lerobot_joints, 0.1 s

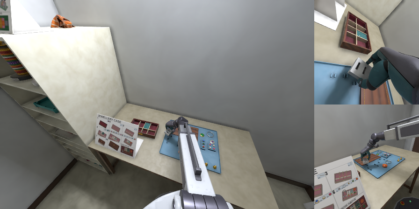R joints 19 74 71 34 -54 -66, 638 -101 93, 0 -1 -100, 85 52 -1, 26, tips 15 14 122, 15 77 123, 7 32 70, -8 29 64, -17 31 56. Torso joints 703. Base. Camera 37 152 934, 76 -17 -63, -22 -98 0
{"j1.pos": 18.7, "j2.pos": 74.3, "j3.pos": 70.9, "j4.pos": 34.0, "j5.pos": -54.0, "j6.pos": -65.5, "grip.pos": 28, "thumb_x.pos": 15.1, "thumb_y.pos": 14.0, "thumb_z.pos": 122.1, "index_x.pos": 15.3, "index_y.pos": 77.1, "index_z.pos": 122.9, "middle_x.pos": 6.9, "middle_y.pos": 32.5, "middle_z.pos": 69.8, "ring_x.pos": -7.6, "ring_y.pos": 28.9, "ring_z.pos": 64.1, "little_x.pos": -16.7, "little_y.pos": 31.3, "little_z.pos": 56.4, "t1.pos": 703.1, "forward.pos": 0.0, "left.pos": 0.0, "turn_left.pos": 0.0}

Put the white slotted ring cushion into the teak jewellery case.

{"j1.pos": 13.8, "j2.pos": 74.9, "j3.pos": 95.7, "j4.pos": 34.8, "j5.pos": -54.4, "j6.pos": -66.2, "grip.pos": 11, "thumb_x.pos": 16.1, "thumb_y.pos": 33.4, "thumb_z.pos": 118.0, "index_x.pos": 17.2, "index_y.pos": 57.2, "index_z.pos": 120.0, "middle_x.pos": 7.0, "middle_y.pos": 32.5, "middle_z.pos": 69.8, "ring_x.pos": -7.9, "ring_y.pos": 29.2, "ring_z.pos": 62.6, "little_x.pos": -16.6, "little_y.pos": 30.8, "little_z.pos": 57.8, "t1.pos": 703.1, "forward.pos": 0.0, "left.pos": -0.2, "turn_left.pos": 0.0}
